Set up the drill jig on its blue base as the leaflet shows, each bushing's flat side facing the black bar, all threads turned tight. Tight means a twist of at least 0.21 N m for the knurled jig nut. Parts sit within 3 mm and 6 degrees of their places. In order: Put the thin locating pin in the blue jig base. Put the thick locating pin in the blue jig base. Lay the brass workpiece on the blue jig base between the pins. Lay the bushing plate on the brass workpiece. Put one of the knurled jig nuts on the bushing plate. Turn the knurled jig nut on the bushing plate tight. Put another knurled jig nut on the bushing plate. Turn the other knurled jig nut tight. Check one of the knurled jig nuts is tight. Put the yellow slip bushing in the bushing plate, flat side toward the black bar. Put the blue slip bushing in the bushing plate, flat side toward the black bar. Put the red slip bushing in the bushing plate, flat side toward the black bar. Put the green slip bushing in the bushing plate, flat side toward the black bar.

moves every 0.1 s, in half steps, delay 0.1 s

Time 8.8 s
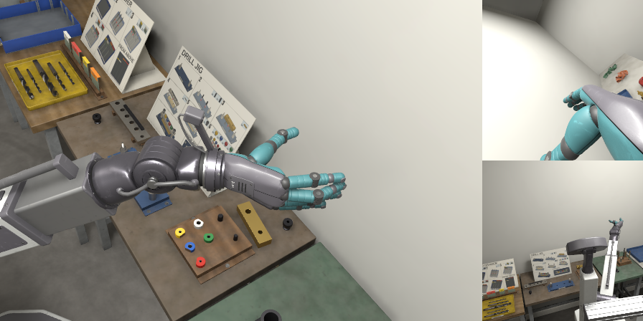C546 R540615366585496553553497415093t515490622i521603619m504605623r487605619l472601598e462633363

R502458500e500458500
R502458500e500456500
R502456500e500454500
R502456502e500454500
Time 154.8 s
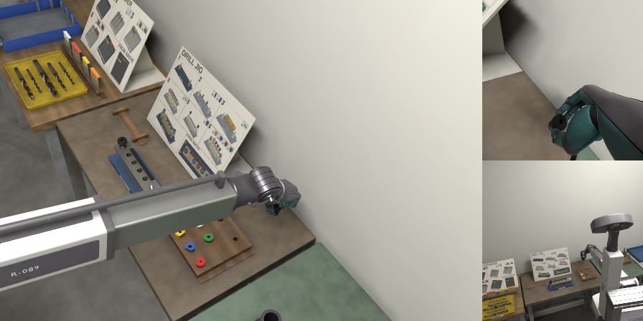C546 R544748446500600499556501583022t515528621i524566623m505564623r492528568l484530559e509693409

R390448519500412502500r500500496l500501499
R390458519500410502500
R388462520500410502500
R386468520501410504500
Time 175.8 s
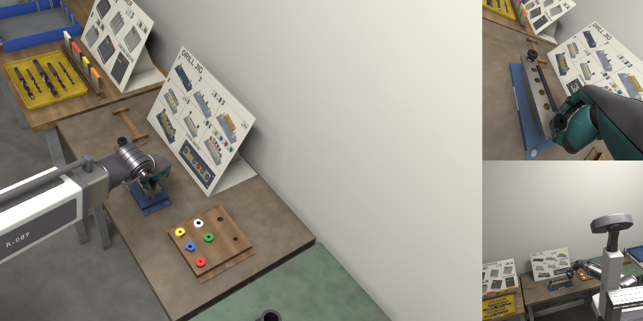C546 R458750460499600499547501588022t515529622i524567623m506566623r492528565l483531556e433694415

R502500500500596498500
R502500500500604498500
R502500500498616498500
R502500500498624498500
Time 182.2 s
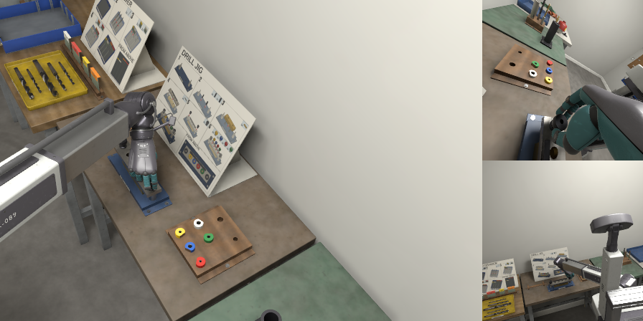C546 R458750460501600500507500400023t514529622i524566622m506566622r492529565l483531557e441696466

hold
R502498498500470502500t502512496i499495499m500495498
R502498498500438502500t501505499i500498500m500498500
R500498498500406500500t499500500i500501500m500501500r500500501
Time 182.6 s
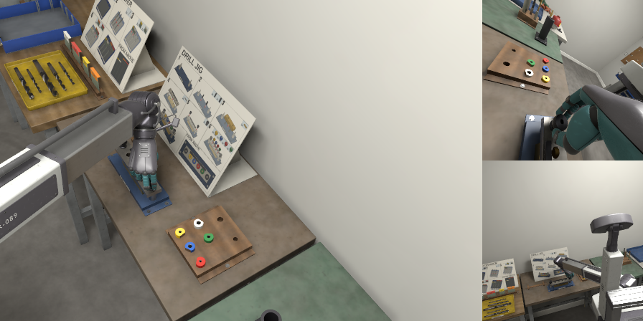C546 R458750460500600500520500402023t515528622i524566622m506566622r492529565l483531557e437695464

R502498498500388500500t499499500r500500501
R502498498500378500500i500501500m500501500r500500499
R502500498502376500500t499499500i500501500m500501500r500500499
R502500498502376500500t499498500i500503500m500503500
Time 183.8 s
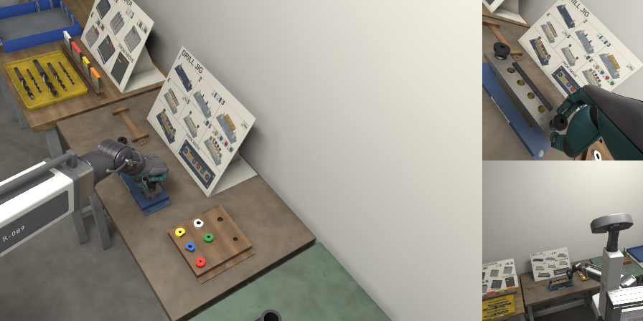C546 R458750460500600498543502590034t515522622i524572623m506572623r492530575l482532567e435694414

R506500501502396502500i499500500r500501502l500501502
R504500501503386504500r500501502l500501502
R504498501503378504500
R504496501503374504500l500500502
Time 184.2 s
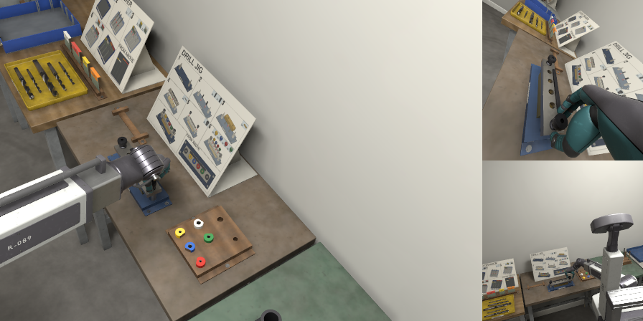C546 R458751460501600499477501597035t515522622i523572623m506572623r492531578l482533569e454695418

R502496502501374504500
R502498500499376504500t500501500i500501500
R504498501498374502500t500505500i500498500m500496500
R504498501498376502500i500494500
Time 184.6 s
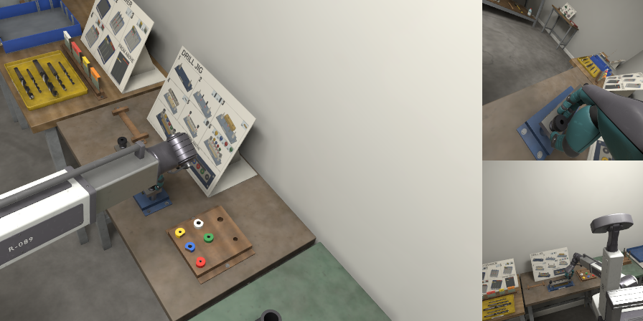C546 R458750460501600500410501543034t515523622i523572623m506572623r492532578l482532570e468695436

R502498502499392504500t500505500i500492500m500496500
R502498500499412504500t500504500i500497500m500496500
R502498500498468502500t500499500i500502500m500496500
R502498500498530500500t500503499i500499500m500499500
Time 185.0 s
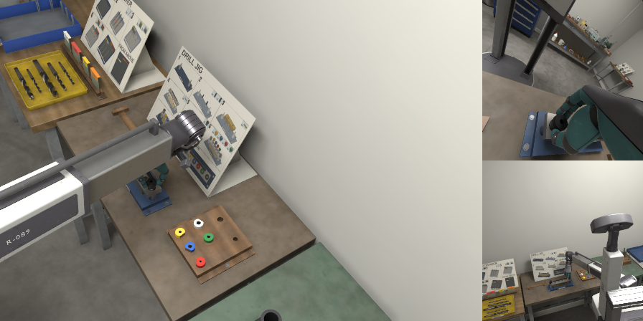C546 R458750460500600501403500475025t515527622i524567623m506568623r492532578l482532570e469696451

R502500500500580500500t500509497i500495499m500497498r500499497l501499498
R502500498500608500500t501515496i499492499m500494498r500499496l501499496
R502498498500620502500t502515495i499492498m499493497r500499496l502499496
R502498498502624502500r500499496l502499496
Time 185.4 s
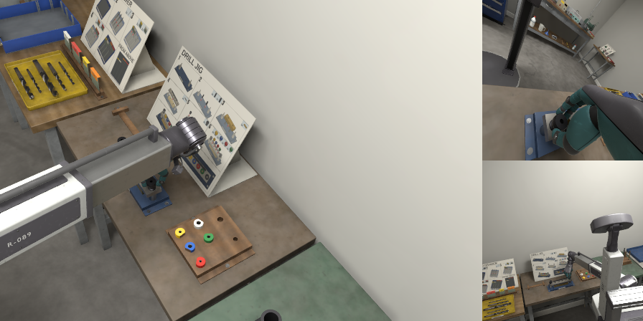C546 R458750460501600499406501533023t514529621i524566623m507567622r492531576l482532567e468695434

R502498500502624500500t504514496r500499496l501499496
R502498500502624500500i499492499r500499496l501499496
R502498498502622500500r500499496l501499496
R502498498502622500500r500499496l501500497
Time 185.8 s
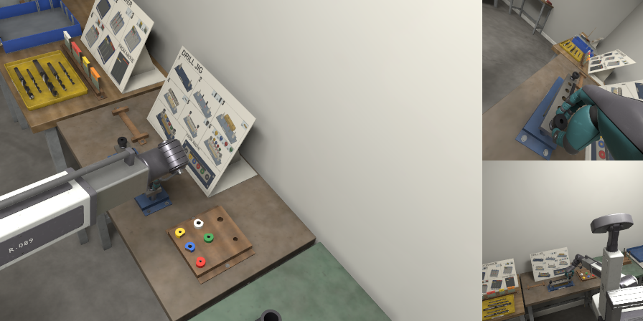C546 R458750460500600499464501593022t515529622i524566623m506566622r492530571l484530562e453695417

R502498498502616498500
R502498500502604498500t502514496i498491498r500499496l500500498
R500498500502600498500
R500498500502600498500r500500496l500501499
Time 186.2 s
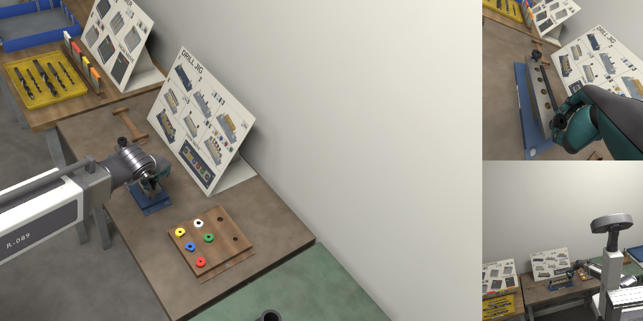C546 R458750460499600499541501591022t515529622i524566623m506566622r492528568l484530559e434694415

R502500500502600498500
R502500500500606498500
R502498500498616500500r500500497l500500499
R502498500500620498500
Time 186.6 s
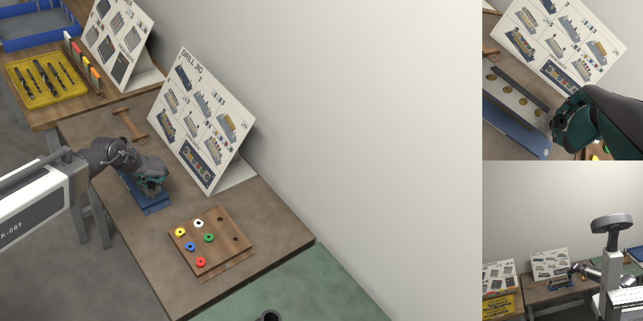C546 R458750460499600500592501540022t515530622i524567623m505566622r492529566l483531557e422694426

R504498499500622498500
R504498499498624498500
R502498502498622500500t507514496m501495499l501500501
R502500502498608500500t510514496i498491498
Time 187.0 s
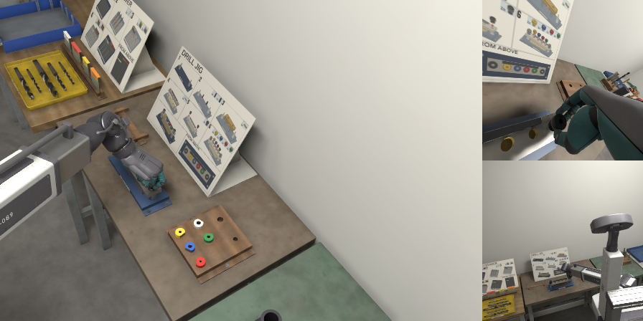C546 R458750460500600500590500456021t509530621i524566623m506564621r492529564l483531556e423695448

R503500504498586500500t513514496m500497500
R505500503498556502500
Rt513514495i498491498
hold
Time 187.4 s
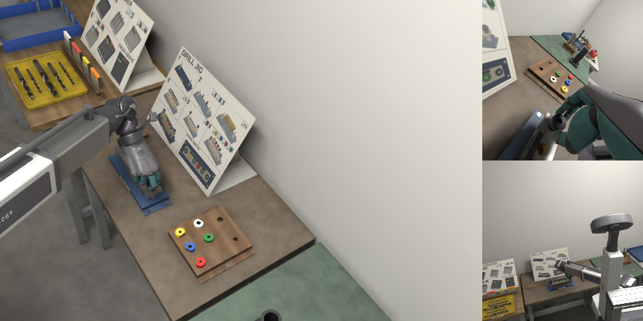C546 R458750460500600500555500417021t509530621i524566623m506565622r492529564l483531556e429695459

hold
R504498501500494502500t509509498i498494499m500497499
R504498501500488502500t501502500i500499500m500499500r500500499l500500501
R504498501500484502500t500499500i500501500m500501500r500500501l500500499
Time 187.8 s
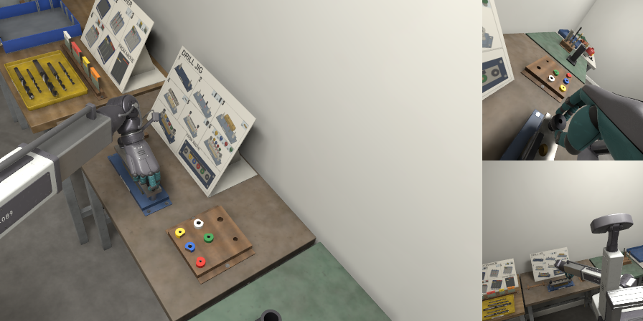C546 R458750460500600499557499418021t509530621i524567623m506565623r492529564l483531556e429695458

R504500499500480500500r499500500l501500500
R504500499502462500500t501499500i500501500m500501500r500500499l501500500
R502500500502444502500i500501500m500501500r500500499
R502500500500436500500t501496500i500504500m500504500
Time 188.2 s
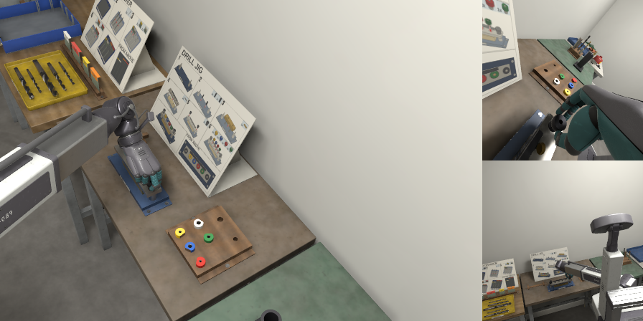C546 R458750460500600500573500432025t509527622i524568623m506567623r492528564l484531556e425695452

R502500500500440500500t503495500i500504500m500507500r499501505l500500502
R502500498500460500500t504496500m500505500r499501506l499500509
Rt504498500i499501500m500502500l499500507
Rt503500500r500502508l499501509
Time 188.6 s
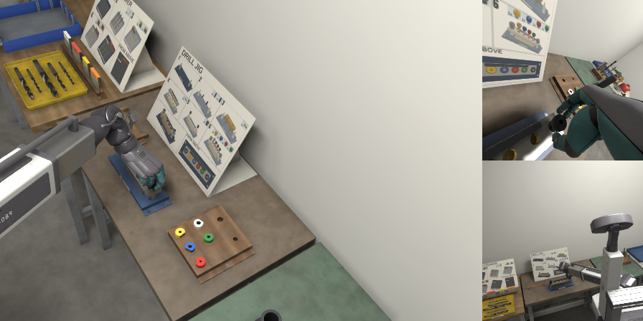C546 R458750460500600499592500461035t512523622i524572623m506573623r492529570l483530561e422695445

R502500500r500502507
Rr500501504l500502505
Rr500501502l500501504
Rt501503500i500494500m500497500
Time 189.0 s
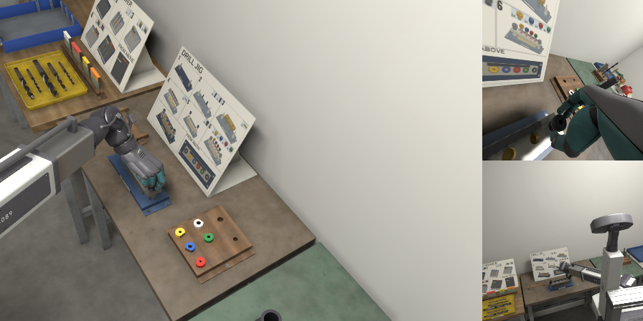C546 R458750460500600499592500461034t515523622i523572623m506573623r492531577l482532569e422695445

R502500500500504500500t500507500i500491499m500493500
R502500500500506500500t500509500m500490500
R502498500500506500500t500511500i500498500m500489500
Rt501508497i499494499m500498498r500499499l501500500
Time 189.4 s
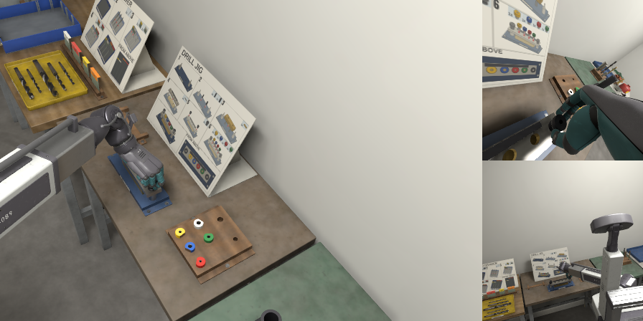C546 R458750460500600499591500458023t515528623i524567623m506565624r492532578l482532570e422695446

R502500500500504500500t502517493i498488497m500494496r500499496l501499497
R502500500500508500500t503522490i498485496m500491494l502499496
R502500500500514500500r500499496l502499496
R502498500500518500500t504523491i498485496m500489496r500499496l502500496
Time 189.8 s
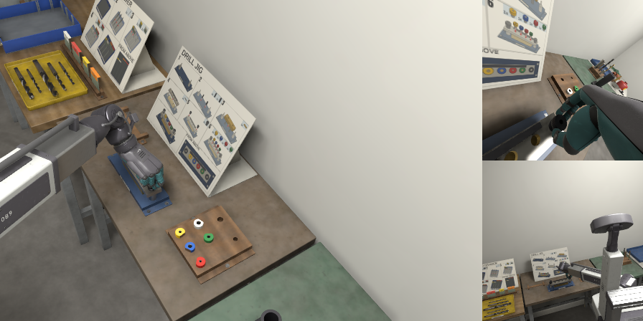C546 R458750460500600499588500453021t514529621i524565623m506565622r492531574l483531566e422695448

R502498500500518500500r500499496l501499496
R502498500500518502500r500499496l501499496
R502498498500520502500r500499496l500500497
R502498500500520500500r500499496l500500498
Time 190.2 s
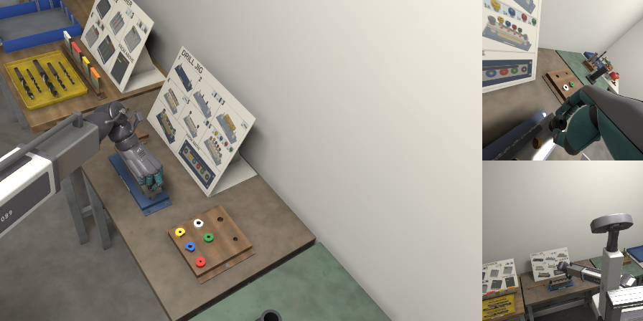C546 R458750460500600499581500442021t514529621i525565623m507565622r492529570l484530561e424695451

R502498500500520500500t506523492m499489496r500499496l500500498
R502498500500520500500t506523491r500499496l501501498
R502498500500520500500r500500496
R502498500500520500500l500501499
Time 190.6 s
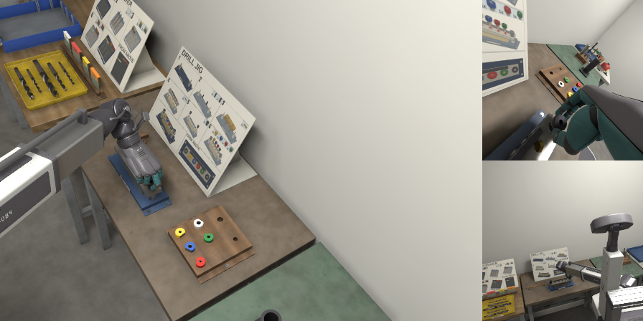C546 R458750460500600499572499430021t514529621i525565623m506565622r492528566l484531558e426695454

R502498500500518502500r499500497
R502498500500518502500i497485496r499500497
R502498500500520500500t505525490i497484496m499488495
R502498500500520500500t505523491m499489496l501500500
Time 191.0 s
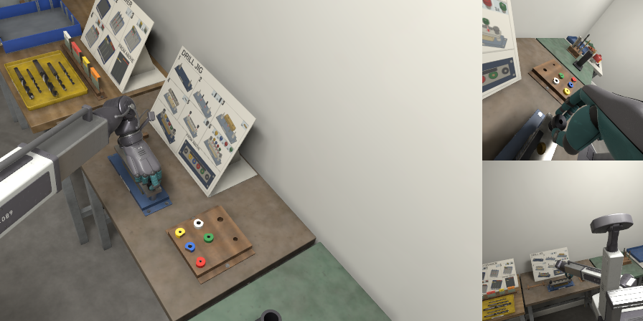C546 R458750460500600500562500421021t515529621i525565623m506565622r492529564l483531557e428695457

R504498499500520500500t505525490i497483496
R504498499500520500500t505523491i497484496
R502500500500518502500t506527489i497483495m500488495
R502500500500518502500t506530487i497481495m500487494
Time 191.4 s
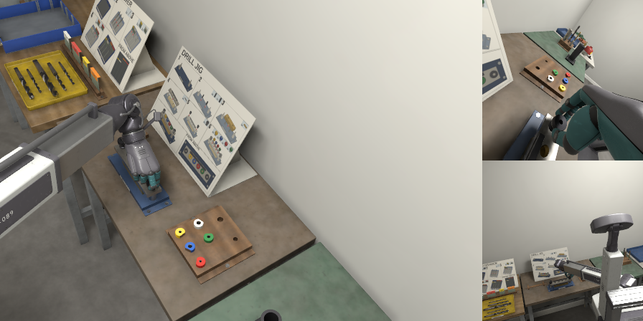C546 R458750460500600500550500414021t515529622i524565623m505565623r492528564l483531556e431695460

R502498500500520500500t506533484i496479493m500485493
R502498500500520500500t506530487i496481495m500487495
R502498500500520502500t507528488i497482495m500488495
R502498498500516502500t508530486m500486494
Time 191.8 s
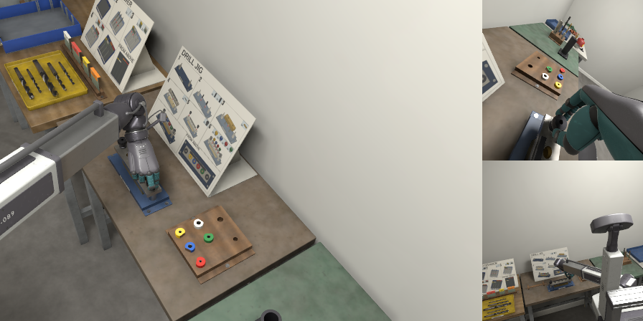C546 R458750460500600500538500407021t513529622i524564623m506565623r492528564l483531556e434695462

R500500500500512500500t509533484i496481494m499485493
R502500500500508500500
R502498500500508500500t510533484i496481494m499484493
R500498498500508500500i497480494
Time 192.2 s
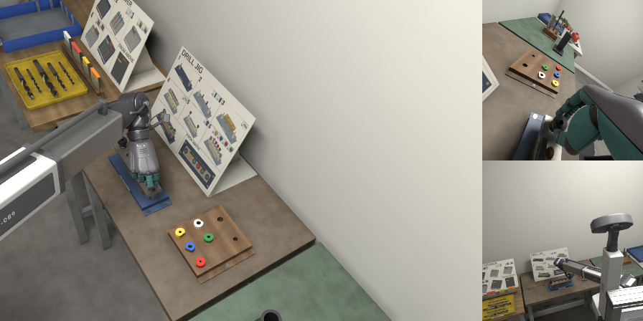C546 R458750461500600500532500405021t511529621i524564623m506565623r492528564l483531556e436695463

R500498498500508502500
R500498498500508502500
R500498498500508500500t512533484i496480494
R500498498500508500500
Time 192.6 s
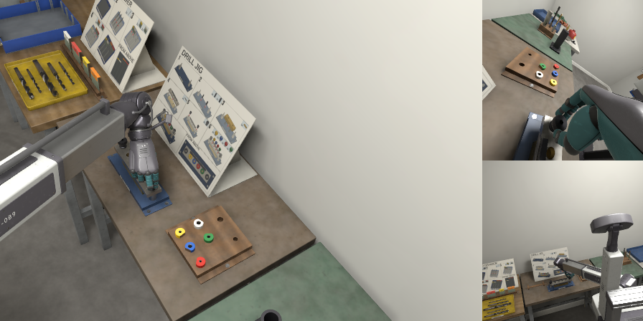C546 R458750460500600499527499404021t511529621i525564623m507566623r492528564l483531556e437695464

R500500498500508502500
R502500498500498500500t514533484
hold
hold
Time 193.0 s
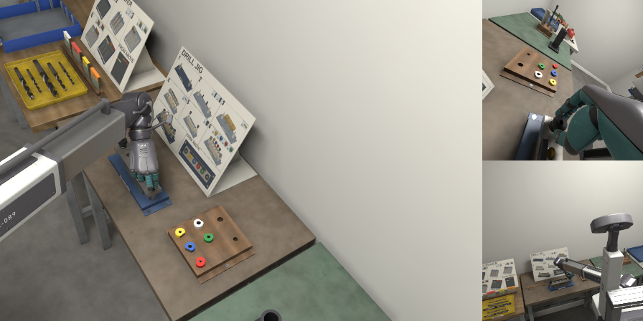C546 R458750460500600499528499404021t512529621i524564623m507565623r492528564l483531556e436695464

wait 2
R502498500t510521492i497488497m499490496r500500499
R502496500t502504499i500498499m500498499r500500499l500500501
Rt500499500i500501500m500501500r499500500l499500500
R500494498r499500500l501500500
R500480498t501499500i499500500r500500499l501500500
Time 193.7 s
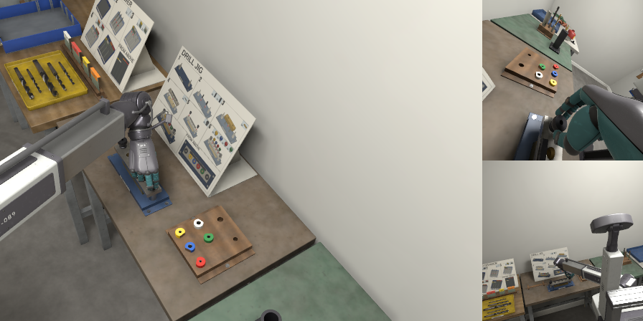C546 R458750460500600499527499404025t511527622i525566623m507568623r491528564l482531556e437695464

R500466500500498500500i499500500m500501500r501500500
R492462513500486500500t501496500i500503500m500504500
R480466529500472500500t501494500i500507500m500507500r500501506l500500506
R465474550500450500500t502494500i500508500m500507500l500500505
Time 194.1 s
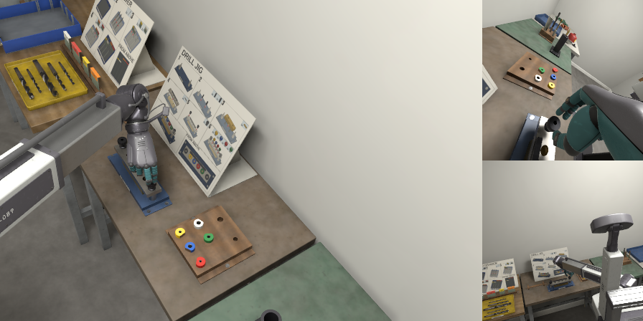C546 R456743463500600499537499407032t512524622i524569623m507571623r492529566l483531557e432689465

R454478566500432500500t502497500m500504500l500501509
R445484577500422502500t502499500i499502500m500501500r499502507l500500505
R442492584502420502500m500499500r499502507l500500506
R439500588502416500500r499500504l500500505
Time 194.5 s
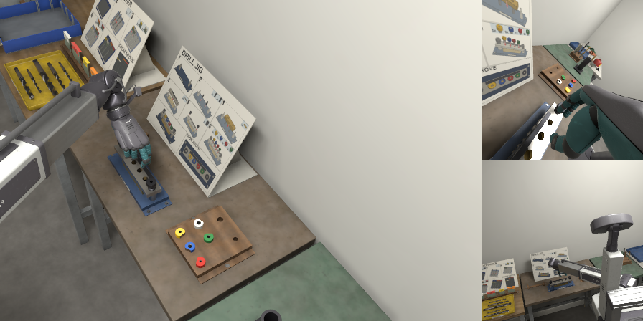C546 R445739479500600499578500438039t514521622i524574623m507575623r491531575l482531566e415686470

R440504584502416500500r500501503
R442510582502420500500l500501502
R449516575502430502500
R461520559502448502500l500501501
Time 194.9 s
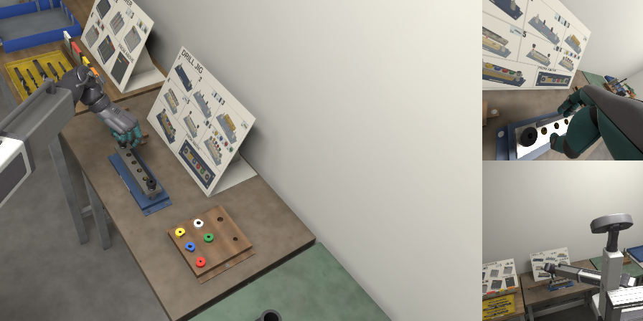C546 R433741496500600499599500489039t515521622i523574623m507574623r491532578l482531569e401688471

R476522538502470502500l500501502
R489516520502486502500
hold
hold
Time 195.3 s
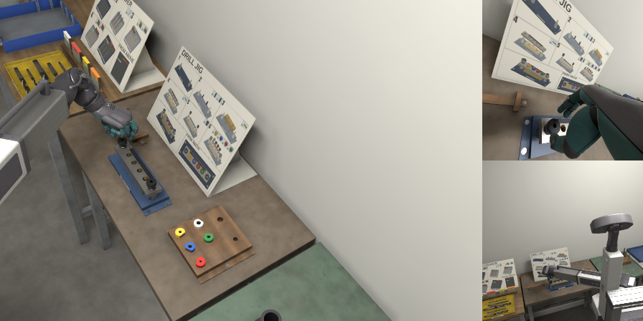C546 R430744502500600499600500503039t515521622i523574623m507574623r491532578l482532570e398690473

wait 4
R504500499
hold
hold
hold
R502512498t500501500i500499500m500499500
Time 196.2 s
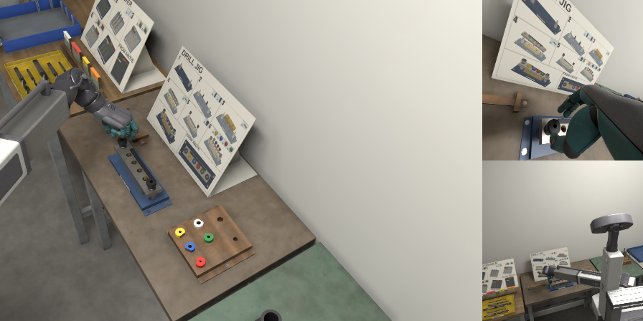C546 R430744502499600500600501503039t515521622i523574623m507574623r491532578l482532570e399690472

R499522496
R500524498
R500518498500502500500t500501500
R502514500
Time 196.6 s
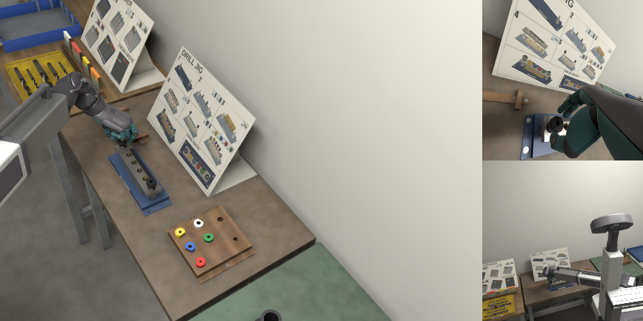C546 R430748501500600500600500503037t515521622i523573623m506573623r491532578l482532570e398694472

R502510500500502500500i500496500m500498500
Rt500504500i500492500m500494500
R502500498500502500500t500508501i500490500m500491500
R504498497500504500500t500510500i500492499m500490500
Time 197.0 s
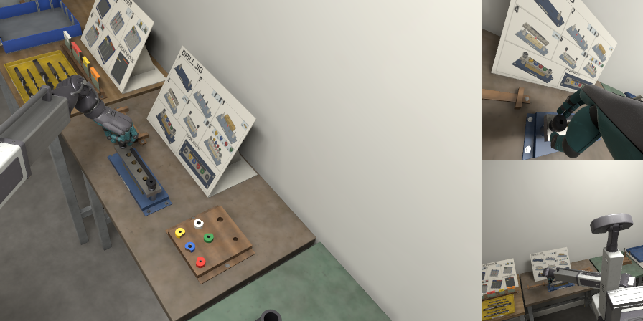C546 R429750501500600500600500502030t515524622i523568623m506569623r491532578l482532570e398695473

R502500500500504500500t500511500i500497500m500494500
R502500500500504500500t501511496i499491498m499494497r500499498l501500499
R502500500500506500500t503524490i498484496m499488494r500499496l501499497
R502500500500510500500t504528487i497481495m499484492l502499496
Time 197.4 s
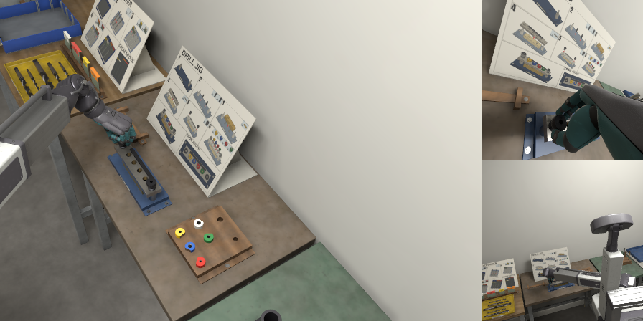C546 R430750501500600500600500499023t514528623i524566623m506566624r492531578l482532570e398695474

R502498500500514500500t504523491i498485497m500488495r500499496l502499496
R502498500500518500500t505524490i497485496r500499496l502500496
R502498500500520500500t506527488i497483495m499486494r500499496l501499496
R502498500500520500500t507531486i497482495m499484493r500499496l501499496
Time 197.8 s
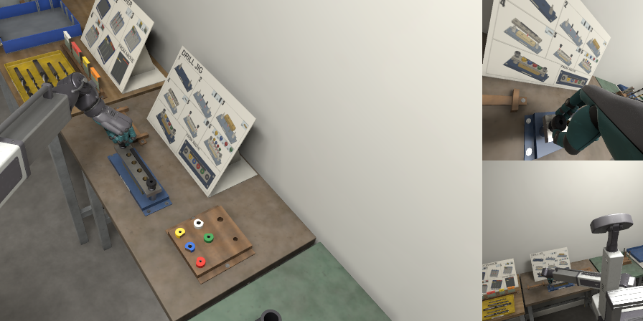C546 R430750501500600500599500488022t513528622i524564623m507565623r492530573l484531564e398695477

R502498500500520502500t508532485i497481494r500499496l500499496
R502498498500520502500m500484492r500499496
R502498500500520500500m499483492r500499496l500501498
R502498500500520500500r500499496
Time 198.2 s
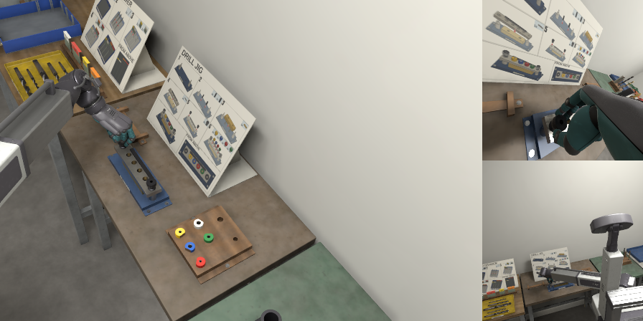C546 R430750501500600500597500474021t512529622i525564623m507565623r492529569l483530559e398695481

R502498500500520500500
R502498498500520500500t511531485r500500496l500501499
R502498498500520502500
R502498498500520502500
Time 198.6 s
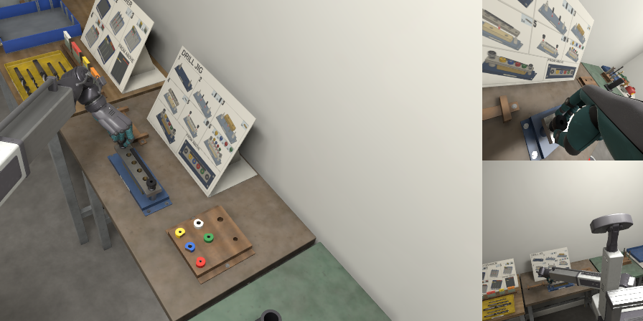C546 R430750502500600500592500461020t512529621i525563623m506565623r492528565l483531557e399696484

R502498498498520500500
R502498498498514500500
R502498500500510500500t511531485i495481494r500500498
R502498498500508500500
